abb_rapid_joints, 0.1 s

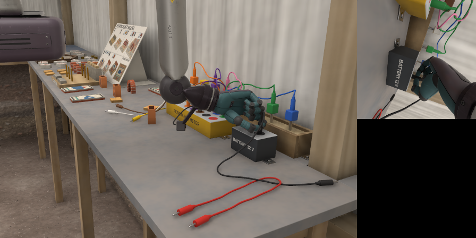R joints 4 78 -13 104 14 -70 -60, 571 -216 74, 40 -82 -41, 91 42 4, 0, tips 17 36 106, 19 56 108, 7 45 62, -10 43 56, -22 42 51. Torso joints 869. Base. Camera 28 -824 352, 43 85 -31, 89 -45 1
MoveAbsJ [4.2,77.6,-12.8,103.5,13.9,-69.9,-60.2], vmax, fine, tool0;
g_MoveTo 0.0;
Set_thumb [17.4,36.1,105.7];
Set_index [18.6,56.2,107.7];
Set_middle [6.6,45.0,62.4];
Set_ring [-10.1,43.0,55.9];
Set_little [-21.9,41.6,51.0];
Set_torso [868.7];
Set_base [0.0,0.0,0.0];

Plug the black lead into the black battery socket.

MoveAbsJ [4.4,79.6,-12.6,102.3,14.1,-70.3,-60.1], vmax, fine, tool0;
Set_thumb [21.9,57.9,90.9];
Set_index [23.7,34.8,91.6];
Set_middle [6.7,45.0,62.5];
Set_ring [-10.2,43.3,55.6];
Set_little [-21.2,40.8,51.3];
Set_base [-0.1,0.1,0.0];
